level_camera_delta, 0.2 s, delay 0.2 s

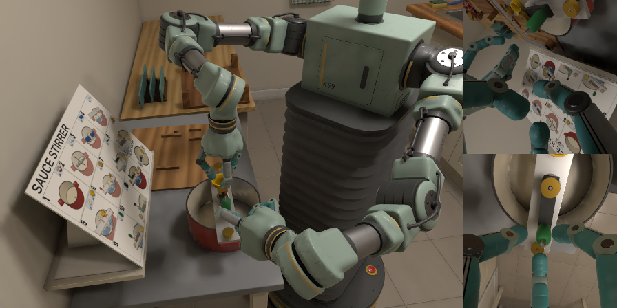R -44 558 619, -7 100 2, 97 7 -23, 29, tips 0 -23 147, 20 11 146, -19 11 147. L -6 532 463, -43 47 77, -1 85 -52, 10, tips 0 0 147, 16 -10 108, -16 -10 108. Base. Camera 788, -2 62 79, 100 3 0

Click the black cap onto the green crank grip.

R460490599511485525501t500500500i500500500m500500500 L499500501500500500501t500499499i500500500m500500500 B500500500
